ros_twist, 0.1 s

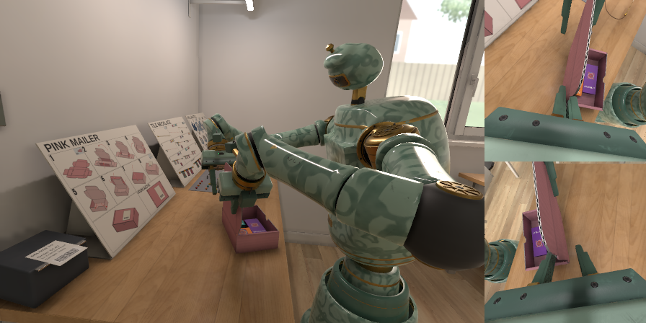R 511 116 112, -23 53 -82, 92 39 0, 40. L 455 244 115, 22 -53 -82, -92 -38 0, 1. Base. Camera 391 820 377, 9 -97 -24, -99 -11 5

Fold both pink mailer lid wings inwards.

right_twist: {linear: {x: 0.000, y: 0.000, z: 0.000}, angular: {x: 0.00, y: 0.00, z: 0.00}}
right_gripper: {position: 0.040}
left_twist: {linear: {x: 0.000, y: 0.000, z: 0.000}, angular: {x: 0.00, y: 0.00, z: 0.00}}
left_gripper: {position: 0.000}
cmd_vel: {linear: {x: 0.000, y: 0.000}, angular: {z: 0.00}}
